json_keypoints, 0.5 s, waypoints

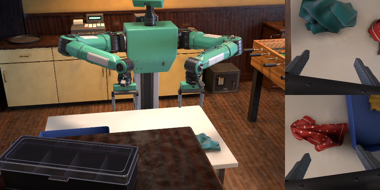R 666 -231 212, 18 -3 -98, 0 -100 3, 100. L 673 98 205, 0 -3 -100, -1 -100 3, 99. Base. Camera 2127 -368 954, -90 14 -42, 16 99 -1
{"right": {"points": [644.6, -227.7, 329.5, 666.5, -171.7, 209.7, 666.1, -291.2, 213.4]}, "left": {"points": [673.2, 102.4, 325.1, 673.0, 39.0, 207.2, 673.9, 157.8, 203.2]}, "base": [0.0, 0.0, 0.000]}

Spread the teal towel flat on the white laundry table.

{"right": {"points": [644.0, -230.4, 329.3, 665.9, -174.1, 209.6, 665.5, -293.7, 213.1]}, "left": {"points": [672.6, 99.6, 325.6, 672.4, 36.5, 207.5, 673.3, 155.3, 203.9]}, "base": [0.2, 29.6, 0.000]}
